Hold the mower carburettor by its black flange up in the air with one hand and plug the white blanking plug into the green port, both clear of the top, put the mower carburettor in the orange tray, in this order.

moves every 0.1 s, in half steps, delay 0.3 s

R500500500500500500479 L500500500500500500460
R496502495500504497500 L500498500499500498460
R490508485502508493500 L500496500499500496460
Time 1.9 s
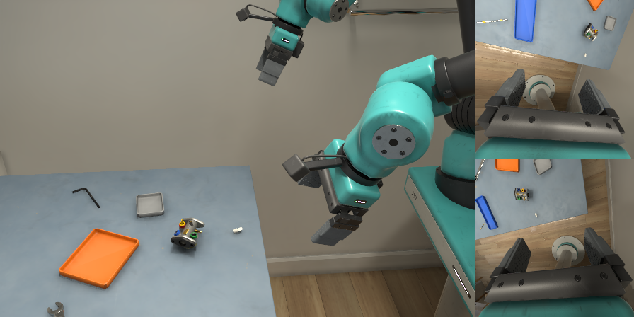C535 R518630514461590481501521598094 L530629398459589520489473596094

R479518470504518486500 L502494499499500490460
R468528454506530476500 L504490499497498484460
R459534441510538472500 L503486500496498480464
R453540432513546473500 L503486500496500477500
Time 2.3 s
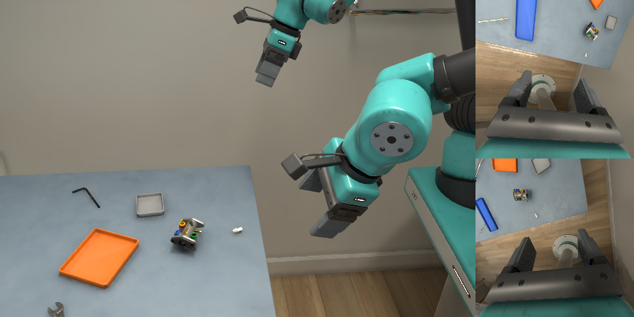C535 R515632511465592485509519598073 L530628398462590520488474596064

R452544430516550476500 L504490499495500476500
R451546432518550479500 L504494499493498474500
R452548433521552482500 L504496499493498471500
R453548435522552486500 L504500499495498470500
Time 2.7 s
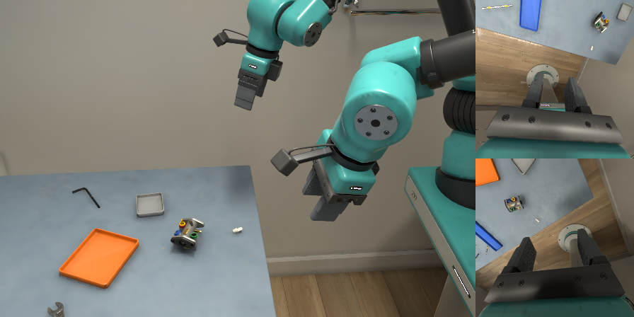C535 R507639499480598500538508592073 L531626397475595517484479597033

R453550435525552492500 L506506498494498468500
R455552436526552496500 L507512499494498468500
R454552439527552500500 L506514500493498471500
R454554439528552505500 L504516499495498473500
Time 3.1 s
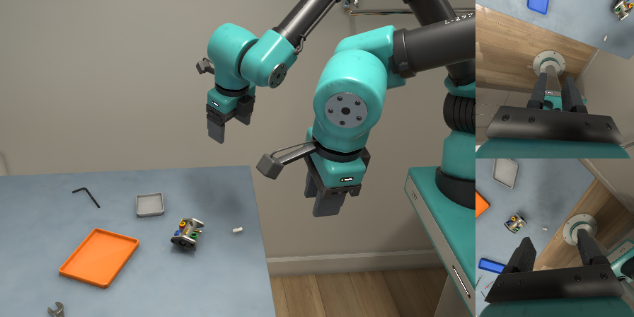C535 R496649485497598520570488570073 L532625397496599511479488597028

R457552439526550509500 L504516499496500477500
R457554442526550512500 L502512499497500484500
R457556442526552514500 L502506499498500491500
R458556443524550519500
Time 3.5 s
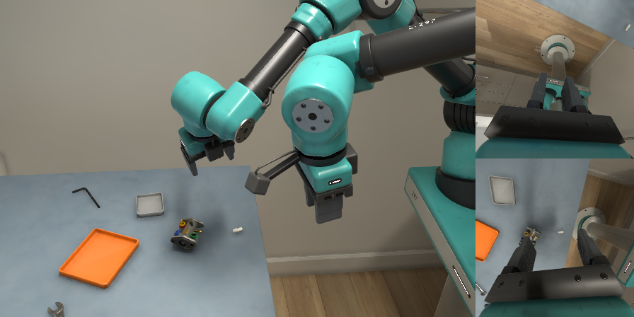C535 R485662470509591540593478529073 L533629397518598506476498597028

R462552448521546521500
R466548452518544521500
R473538463513534518500
R482526476508522512500
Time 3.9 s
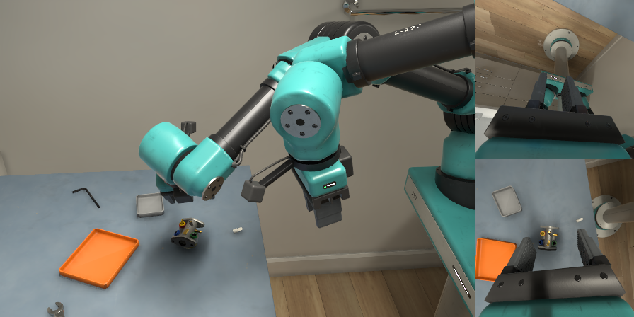C535 R477672459515585551599487494073 L533630397522597505476500597028

R491514489504512507500
R497506497
hold
L500502500
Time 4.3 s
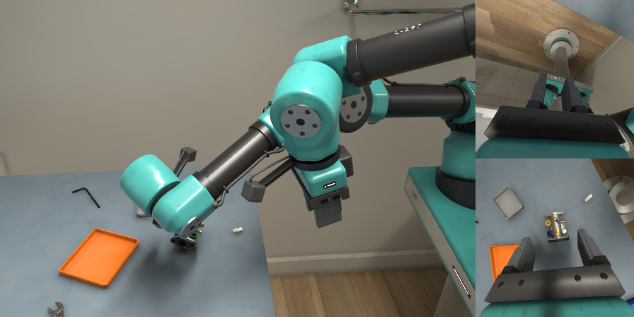C535 R472679452517582555595500470073 L533630397522597505476500597028

hold
R499506498
R500514497
R500530494500498500500
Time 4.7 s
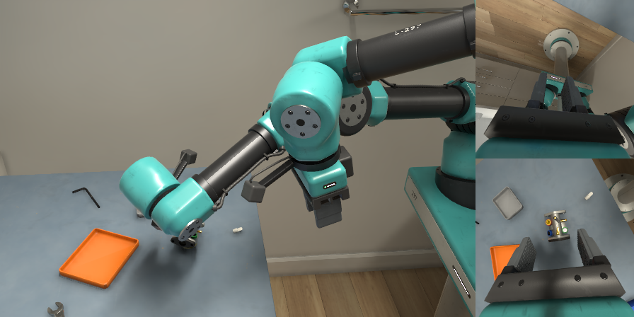C535 R472679452517582555595500470073 L533630397522597505476500597028

R501544492
R501552492500498500500
R500554494500498500500
R499550496500498500500
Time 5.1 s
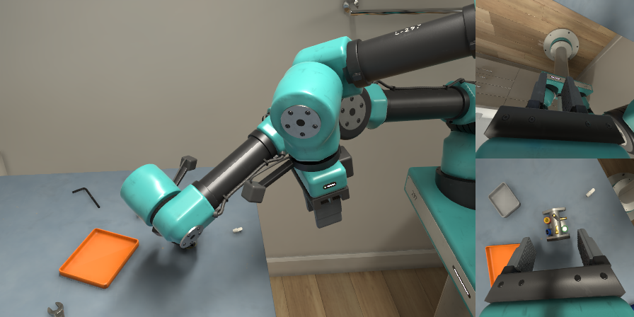C535 R472684451517582555596500471073 L533630397522597505476500597028

R500542497
R502534499
R501528502
R500520503
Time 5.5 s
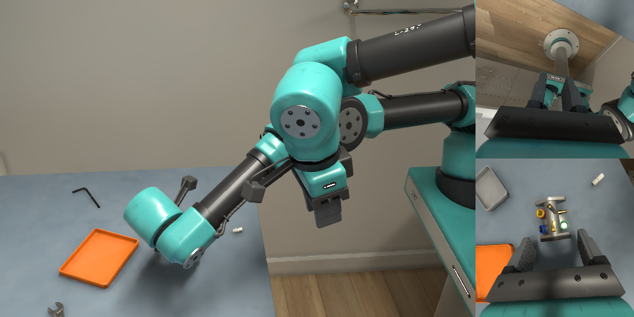C535 R472696450516582555596500472073 L533630397522597505476500597028

R500516500
R500508500
hold
hold
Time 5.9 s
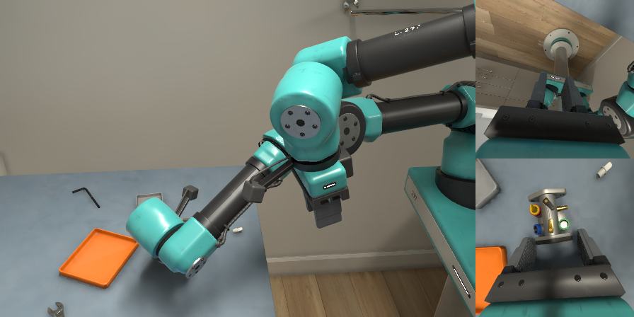C535 R472700450516582555596500472073 L533630397522597505476500597028

R500500500500500500460
R500500500500500500460
R500500500500500500460
R500500500500500500460
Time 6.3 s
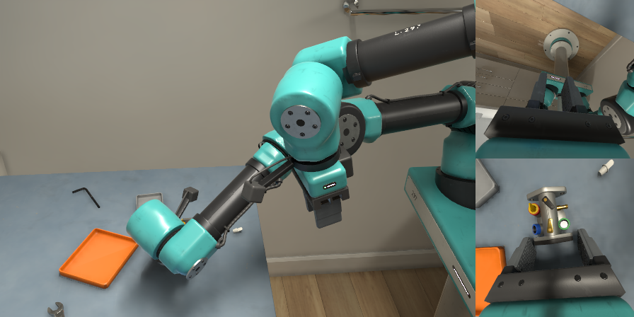C535 R472701450516582555596500472072 L533630397522597505476500597028

R500500500500500500460
R500500500500500500490
R500500500500500500490
R500500500500500500490
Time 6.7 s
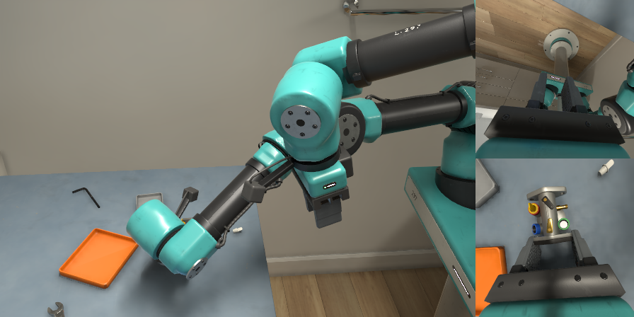C535 R472701450516582555596500472054 L533630397522597505476500597028

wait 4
R498486501499500498500
R497470505496500498500
R495448510489506496500
R495436515480512496500
R492432521469518492500
R489438523458524489500
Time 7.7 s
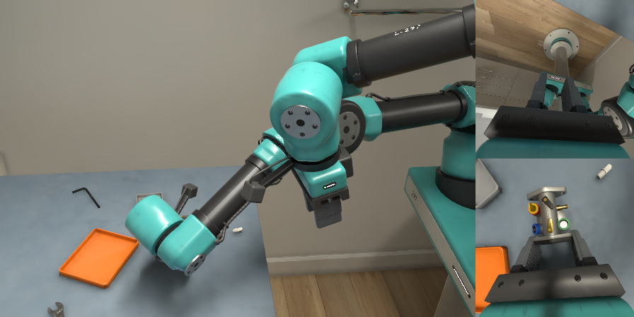C535 R471698451516583554596499472054 L533630397522597505476500597028

R486446526451528487500
R487450527450528485500
R487452530450528485500
R484454533450528485500 L500500503
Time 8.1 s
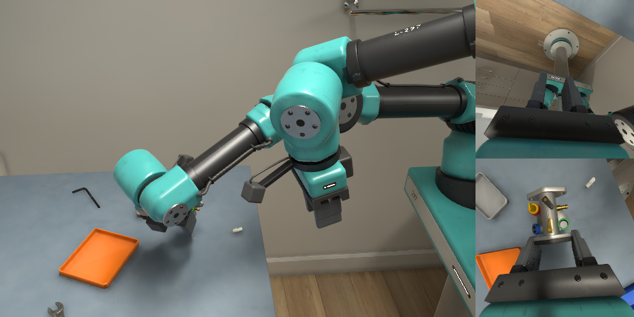C535 R469683455528592527590484460054 L533630397522597505476500597028

R481456536450528488500 L496508511
R479458537448528487500 L492520521
R479456540450528485500 L485538540
R477460541450528485500 L478554559
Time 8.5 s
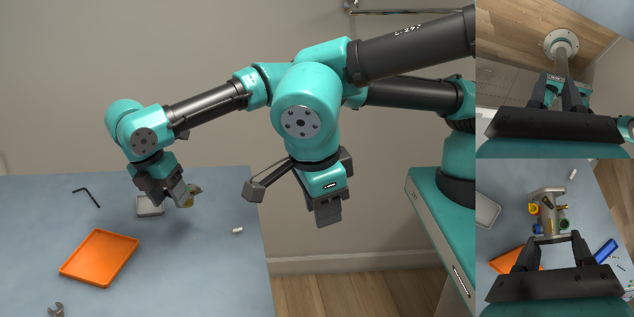C535 R467674461537592490580462453054 L533630397522597505476500597028

R476458542448530487500 L474566573
R476460542448530487500 L472572578
R476462542448528487500 L471574582
R476464542447528485500 L469574583
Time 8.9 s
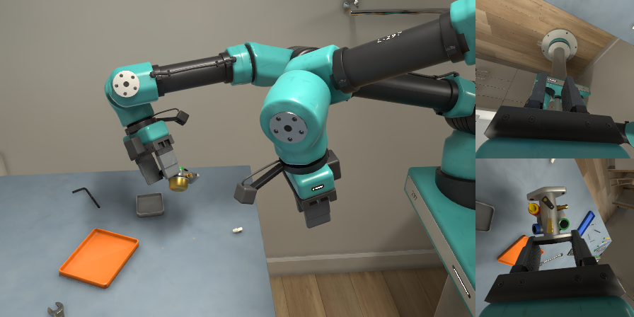C535 R462666469539577450566439456054 L530637405522597505476500597028

R476466542447528485500 L469574580
R475468541448530487500 L471574579
R476470540448530487500 L471574582
R479470537450528485500 L469572580
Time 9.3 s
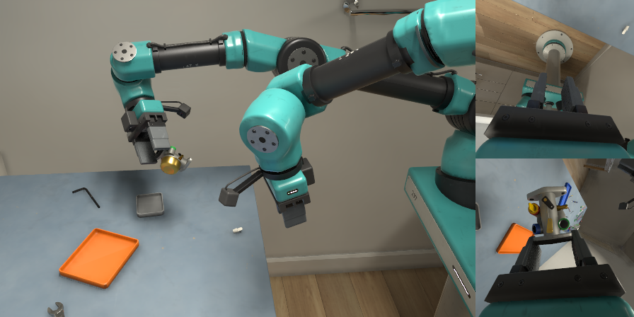C535 R457656479529544415549417474054 L523655425522597505476500597028

R479476534450528485500 L469574580
R480478531448528487500 L471574582
R483480529448528487500 L469574580
R484482524448530487500 L469574580
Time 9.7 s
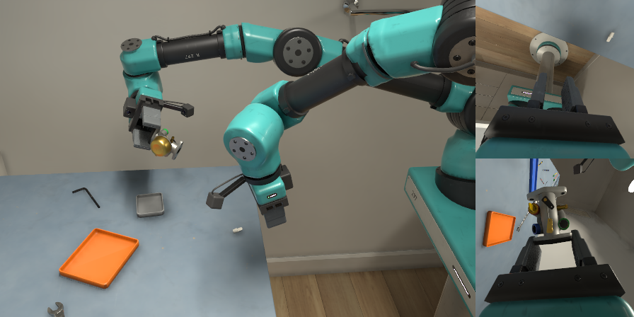C535 R453650486514512402539408494054 L518669440522597505476500597028

R487486519451528487500 L472568575
R490490516458522489500 L476560566
R494494511471516491500 L483544547
R497498505482510495500 L490526530
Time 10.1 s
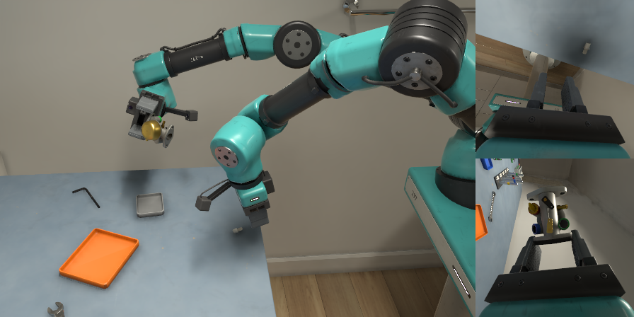C535 R449645492492474404532408522054 L511686458522597505476500597028

R500498503490506498500 L495512515
hold
hold
hold
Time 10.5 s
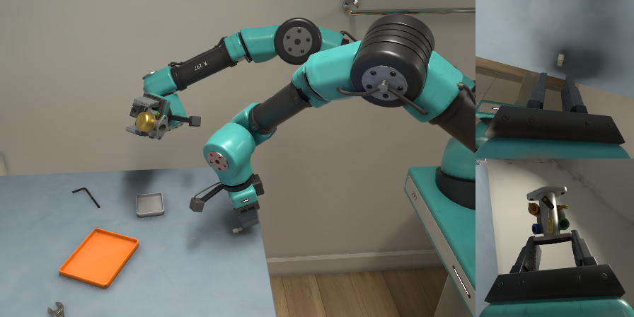C535 R447644494477454414531413539054 L508695469522597505476500597028

L500506497500498500497
L499512498500496500500
L499520498500496500500
L500524500500494500500
L500524500
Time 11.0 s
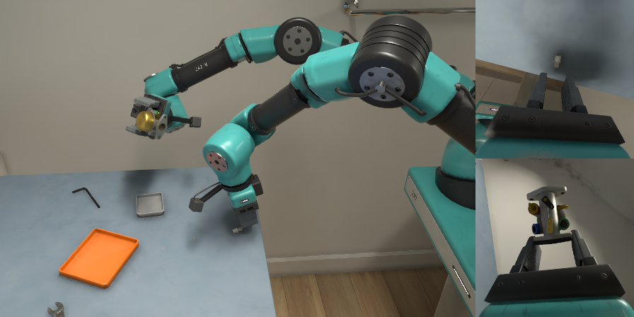C535 R447644494476452415531414540054 L507696469522597506476500597026

L500520500
L500514500
L500508500
hold
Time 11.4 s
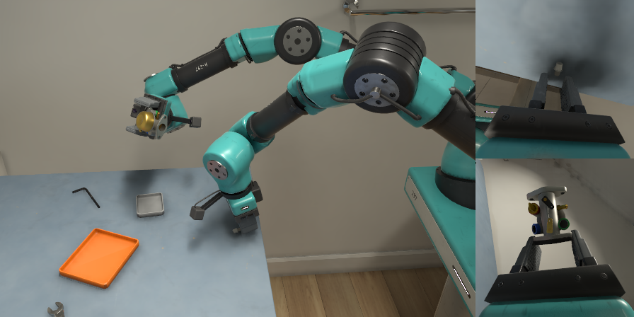C535 R447644494476452415531414540054 L507701469522597506472500596025

hold
L500500500500500500474
hold
hold
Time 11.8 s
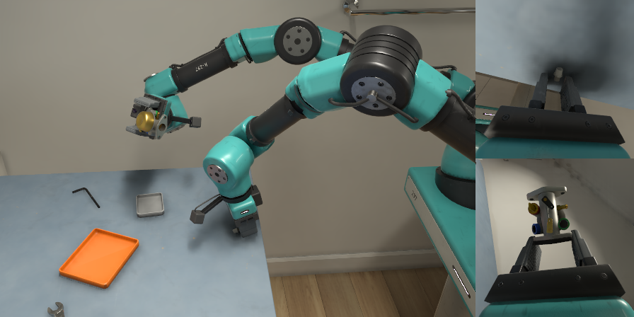C535 R447644494476452415531414540054 L507703469522597506472500596025

hold
hold
hold
hold
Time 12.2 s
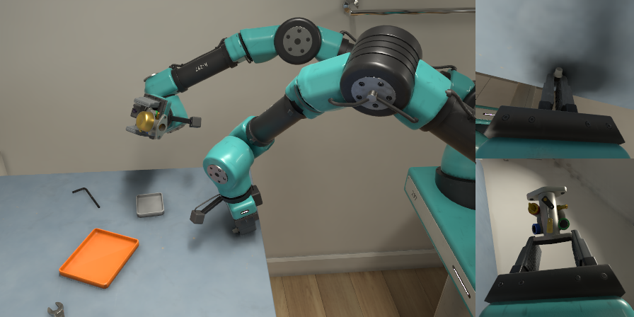C535 R447644494476452415531414540054 L507703469522597506472500596007

hold
L497484503501498504500
L494466508502496509500
L489438518503494519500
L483416529505494527500
L473398539506492537500
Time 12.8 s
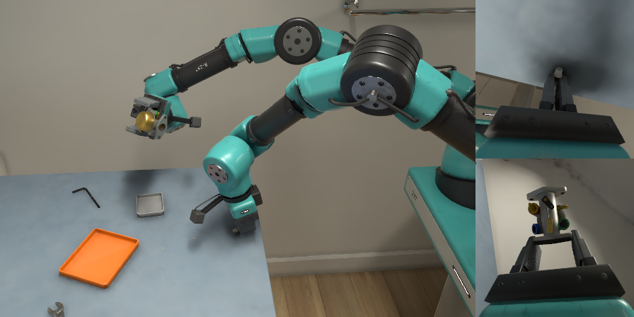C535 R447644494476452415531414540054 L507702470520598507472499596006

L466392546506490540500
L461388550507488542500
L455390552509488540500
L450396552507490539500
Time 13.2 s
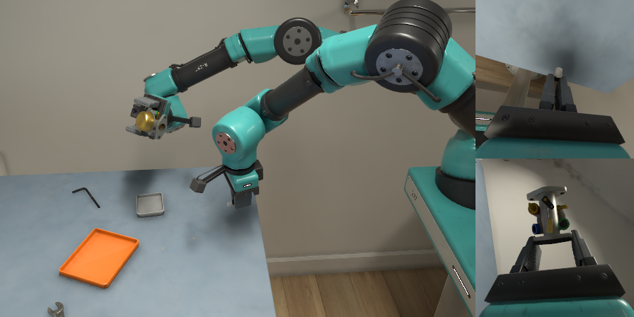C535 R447644494477452415531414540054 L503685475501599511468490594006

L446402553507490539500
L442416549507490539500
L438428544506492537500
L436450533506492532500
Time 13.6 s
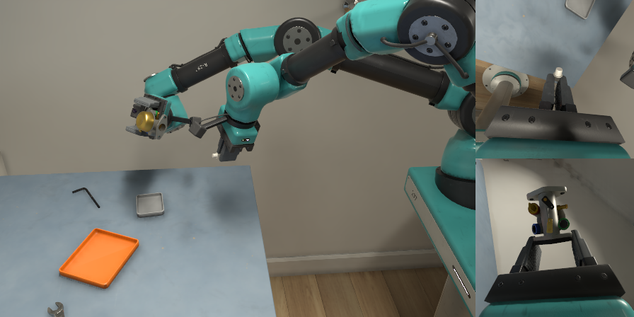C535 R447644494477452415531414540054 L494661487470594515466475590006

L435470525505494524500
L438490517503496516500
L445500511501498510500
L459508504
